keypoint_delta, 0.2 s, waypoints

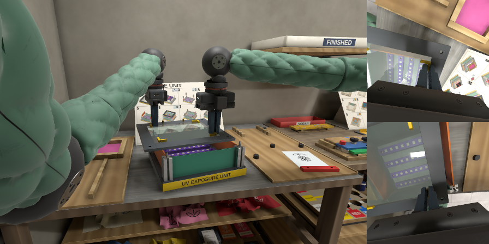R 97 202 603, 0 100 0, 95 0 31, 6. L -103 200 688, 0 100 1, -31 -1 95, 6. Base. Camera 353, 0 28 96, 100 0 0

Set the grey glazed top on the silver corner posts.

R535499512504501502494501499 L533499508503500495499500505 B500500500
